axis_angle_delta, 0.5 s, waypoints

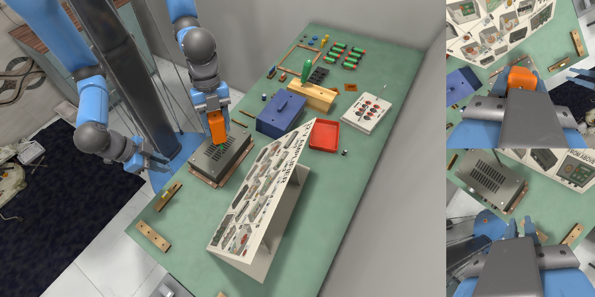R 382 -259 169, 36 39 -85, 72 -69 -2, 19. L 487 -107 261, 28 -23 -93, -63 -78 0, 46. Base. Camera 782 -399 780, -39 39 -83, 80 59 -9

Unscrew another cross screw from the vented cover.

right position: -0.1 0.0 0.0
left position: -0.1 -5.7 -0.9; rotation: -0.73 -0.69 -0.05 1.0; gripper: 3.6
base: 0.0 0.0 0.0
